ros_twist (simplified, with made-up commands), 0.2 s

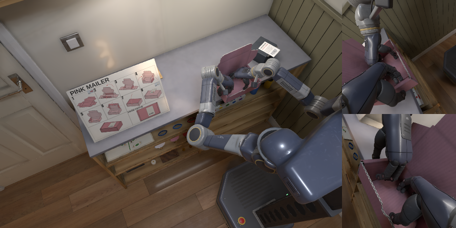R 534 -38 857, 1 0 -100, 85 52 1, 62, tips 15 8 124, 24 85 125, 6 85 125, -10 41 65, -22 40 58. L 516 68 872, 0 7 -100, -3 100 7, 25, tips 15 -28 124, 23 -68 125, 6 -69 124, -10 -41 63, -21 -40 57. Base. Camera -21 584 1961, 44 -17 -88, -43 -90 -4

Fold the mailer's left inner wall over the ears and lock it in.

right_twist: {linear: {x: 0.000, y: 0.000, z: 0.000}, angular: {x: 0.00, y: 0.00, z: 0.00}}
right_gripper: {position: 0.062}
right_thumb: {thumb_x: 0.000, thumb_y: 0.000, thumb_z: 0.000}
right_index: {index_x: 0.000, index_y: 0.000, index_z: 0.000}
right_middle: {middle_x: 0.000, middle_y: 0.000, middle_z: 0.000}
right_ring: {ring_x: 0.000, ring_y: 0.000, ring_z: 0.000}
right_little: {little_x: 0.000, little_y: 0.000, little_z: 0.000}
left_twist: {linear: {x: 0.003, y: 0.010, z: 0.001}, angular: {x: 0.05, y: 0.01, z: 0.00}}
left_gripper: {position: 0.006}
left_thumb: {thumb_x: 0.000, thumb_y: -0.017, thumb_z: -0.005}
left_index: {index_x: -0.002, index_y: 0.015, index_z: -0.003}
left_middle: {middle_x: 0.000, middle_y: 0.013, middle_z: -0.001}
left_ring: {ring_x: 0.000, ring_y: -0.001, ring_z: -0.007}
left_little: {little_x: 0.000, little_y: 0.000, little_z: 0.000}
cmd_vel: {linear: {x: 0.000, y: 0.000}, angular: {z: 0.00}}
